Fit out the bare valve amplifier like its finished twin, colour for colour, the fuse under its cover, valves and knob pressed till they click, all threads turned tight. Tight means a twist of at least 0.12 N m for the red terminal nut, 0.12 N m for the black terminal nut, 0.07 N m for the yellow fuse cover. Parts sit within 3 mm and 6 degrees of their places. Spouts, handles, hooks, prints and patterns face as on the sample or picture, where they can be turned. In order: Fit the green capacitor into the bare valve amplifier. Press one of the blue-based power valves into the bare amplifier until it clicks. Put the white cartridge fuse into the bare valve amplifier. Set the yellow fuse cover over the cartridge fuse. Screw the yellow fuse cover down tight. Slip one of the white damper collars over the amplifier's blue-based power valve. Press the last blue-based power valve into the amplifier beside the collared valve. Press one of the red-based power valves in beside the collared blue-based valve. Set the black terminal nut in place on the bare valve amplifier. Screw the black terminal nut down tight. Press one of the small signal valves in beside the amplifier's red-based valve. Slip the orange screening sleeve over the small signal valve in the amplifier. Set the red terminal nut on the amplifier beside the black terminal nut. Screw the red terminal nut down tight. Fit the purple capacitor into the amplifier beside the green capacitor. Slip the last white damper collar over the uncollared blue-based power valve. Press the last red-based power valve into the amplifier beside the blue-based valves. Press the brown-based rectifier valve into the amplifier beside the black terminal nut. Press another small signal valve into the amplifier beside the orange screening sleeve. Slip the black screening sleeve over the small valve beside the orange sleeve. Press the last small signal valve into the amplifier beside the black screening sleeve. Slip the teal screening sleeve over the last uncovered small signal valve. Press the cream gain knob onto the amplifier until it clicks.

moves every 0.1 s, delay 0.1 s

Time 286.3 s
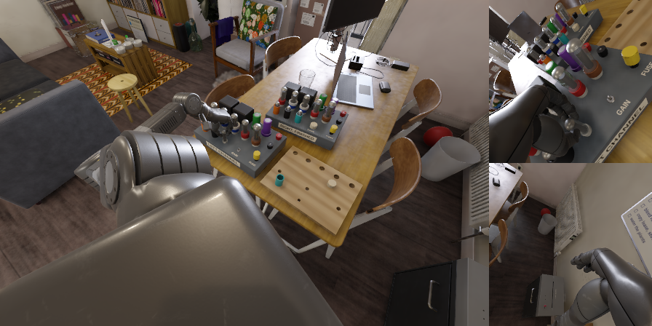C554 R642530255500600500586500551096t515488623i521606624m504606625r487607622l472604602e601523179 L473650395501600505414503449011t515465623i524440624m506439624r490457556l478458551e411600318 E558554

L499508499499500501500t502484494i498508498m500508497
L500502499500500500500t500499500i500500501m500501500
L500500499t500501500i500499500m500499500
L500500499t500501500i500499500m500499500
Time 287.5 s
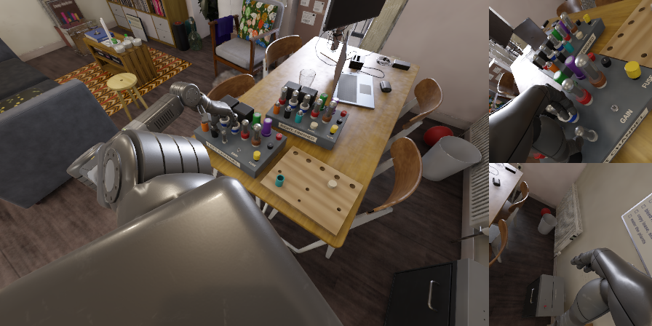C554 R642530255500600500586500551096t515488623i521606624m504606625r487607622l472604602e601523177 L475638391501600505414504449037t515479624i524426625m506426625r490459561l478461555e409597316 E558554

L541496467r500500502
L542505466498500500500r500500502l501500502
L542511466
L542513466l501500501
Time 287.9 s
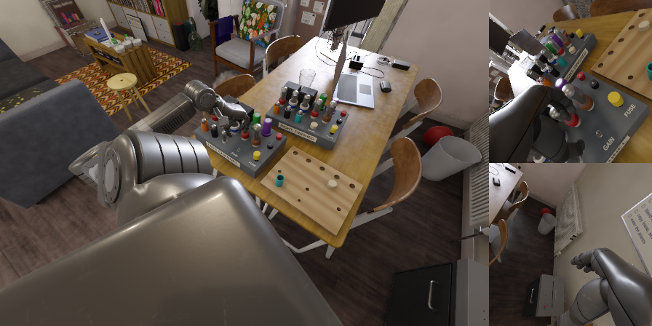C554 R642530255500600500586500551096t515488623i521606624m504606625r487607622l472604602e601523178 L490635379500600503414502449042t515482624i524425625m506425625r490460565l478461558e410598317 E558554

L541513466499500500500
L542514466
L542514466499500500500
L541515467
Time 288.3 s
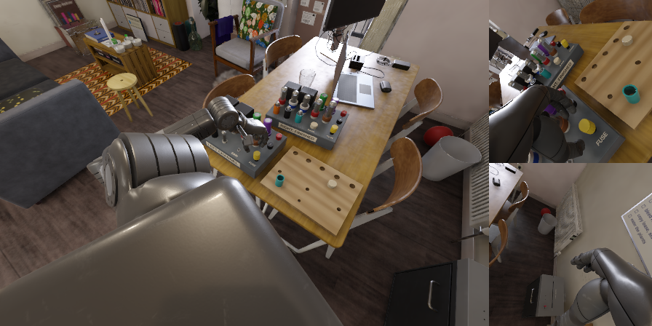C554 R642530255500600500586500551096t515488623i521606624m504606625r487607622l472604602e601523178 L506640365500600502414501449042t515482624i524425625m506425625r490460566l479461559e416604319 E558554

L539517468499500500500
L537520469
L531521474499500500500
L524521480
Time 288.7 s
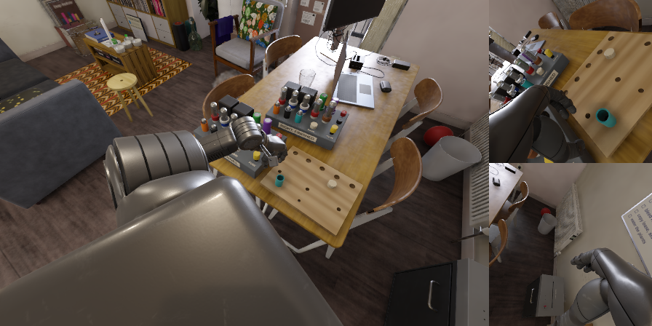C554 R642530255500600500586500551096t515488623i521606624m504606625r487607622l472604602e601523178 L522648352500600501414500449042t515482624i524425625m506425625r490460566l479461559e427613318 E558554

L514518488
L507515493
hold
hold
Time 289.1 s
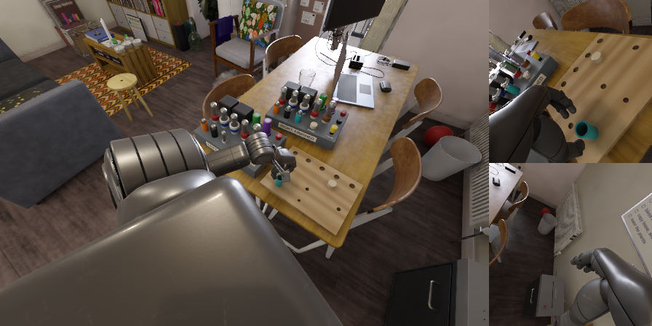C554 R642530255500600500586500551096t515488623i521606624m504606625r487607622l472604602e601523178 L528655346499600500414500449042t515482624i524425625m506425625r490460566l479461559e432618315 E558554

hold
L500500500
L500500500
L499503500
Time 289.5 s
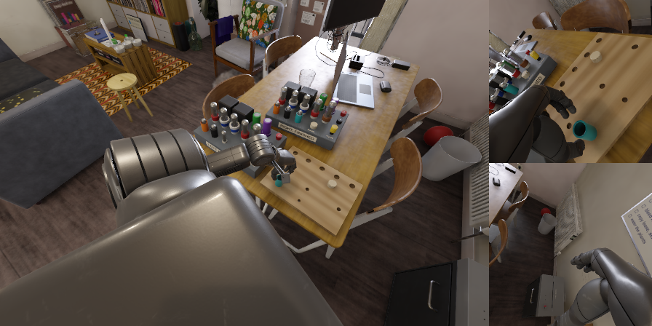C554 R642530255500600500586500551096t515488623i521606624m504606625r487607622l472604602e601523178 L529656346500600500414500449042t515482624i524425625m506425625r490460566l479461559e433619314 E558554

L499508500
L499513500
L499516501
L499514501t500495500i500505500m500505500
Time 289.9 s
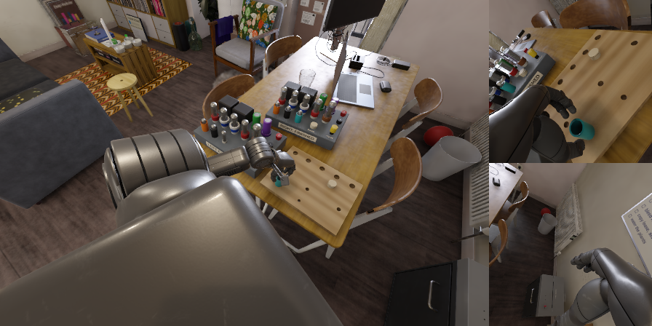C554 R642530255500600500586500551096t515488623i521606624m504606625r487607622l472604602e601523178 L528660346500600500414500449042t515482624i524425625m506425625r490460566l479461559e432619313 E558554

L499510500t500489500i500510500m500511500
L499505499t500489500i500511500m500511500
L500502499t500497500i499501500m500501500
Lt502484495i498505498m500505497r500500498l500500498
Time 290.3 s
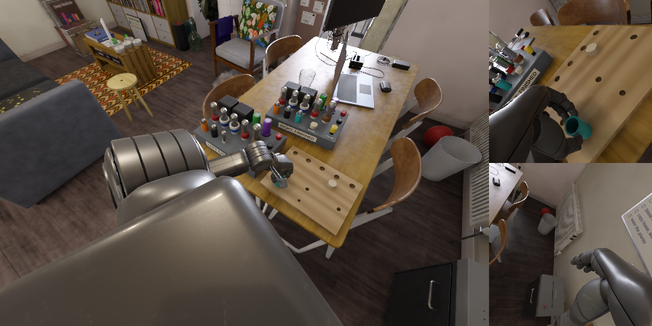C554 R642530255500600500586500551096t515488623i521606624m504606625r487607622l472604602e601523178 L528664346500600500414500449026t515475624i524433625m506434625r490460566l479461559e432619312 E558554

Lt504469488i498513496m500512494r500500497
Lt504463484i498519494m499517492r500500497l501500497
Lt504466485r500500497
L499494500t504465484i497522493m499519492r500500497l501499498
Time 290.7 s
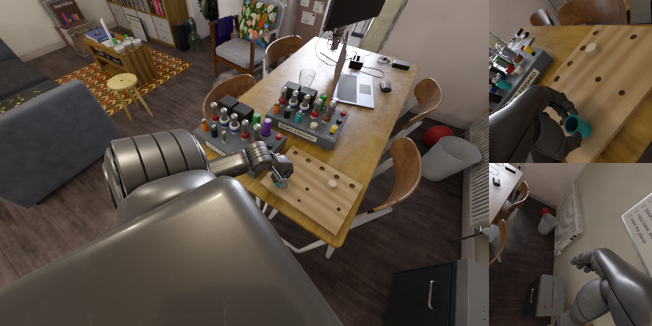C554 R642530255500600500586500551096t515488623i521606624m504606625r487607622l472604602e601523178 L528664346500600500414500449022t515471623i524432625m505434624r490460563l479461557e432620312 E558554

L499483501r500500497l500500498
L495470504t504467485i497521493m501517493r500500497l500500498
L489458509t503469487i497519493m501515494l500500498
L479454517t502472489i497517494m501513495r500499497l500499498
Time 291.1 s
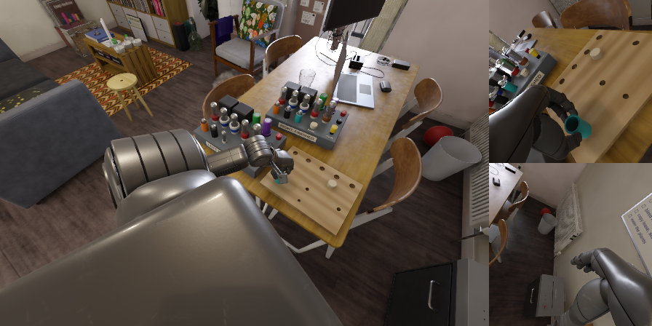C554 R642530255500600500586500551096t515488623i521606624m504606625r487607622l472604602e601523178 L527656347500600501414500449022t515471623i524433625m505435624r490460560l479460554e431618314 E558554

L470457524t502474490i498516495m501512495l500499498
L463465529t502476492i498515496m501511496
L460473533t502477492i498514496r500499499l500499499
L458479535t501481494i498512497m500509497r500499499l500499499e474476499
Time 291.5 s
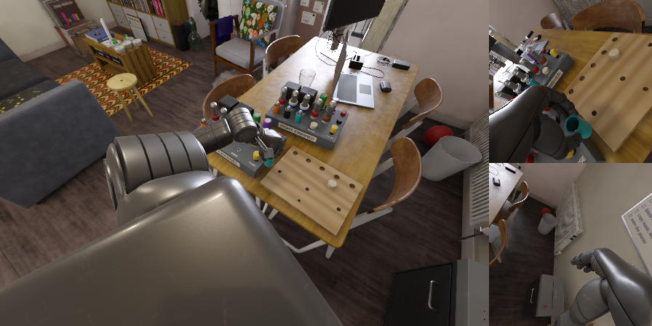C554 R642530255500600500586500551096t515488623i521606624m504606625r487607622l472604602e601523178 L515640358500600500414500449023t515472624i524433625m506435625r490459557l478459552e422608321 E558554

L456483536t501481494i498511497m500508497e477480494
L455485536r499499499e481484493
L456486536t502479493i498512496m500509496
L456487536t503478493i498513496m500510496r500499499
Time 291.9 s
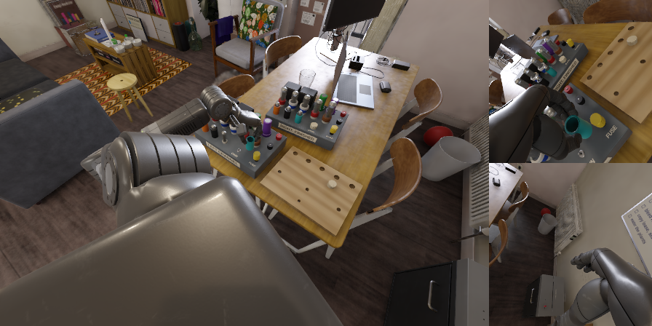C554 R642531255500600500586500551096t515488623i521606624m504606625r487607622l472604602e601523178 L497634373500600500414500449023t514472624i524433625m506434625r490458556l478458551e413600320 E558554

L456488536t503476492m500511496
L458493534t503474491i497514496m500512496
L461498531
L470504524m500512495
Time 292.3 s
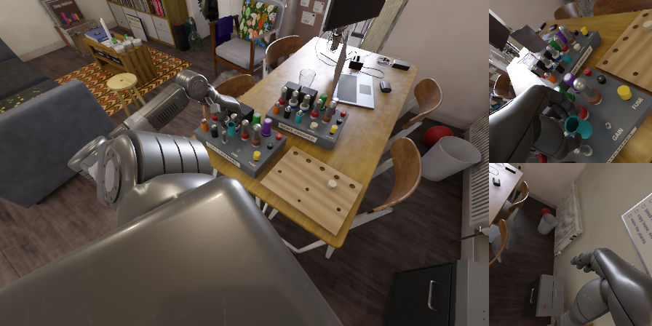C554 R642531255500600500586500551096t515488623i521606624m504606625r487607622l472604602e601523178 L480630388500600500414500449023t514472624i524433625m506435625r490457556l478458551e409595319 E558554

L481509515
L492510507t503476491m500511495
L498508502500500500500
Lt503477492i498513496
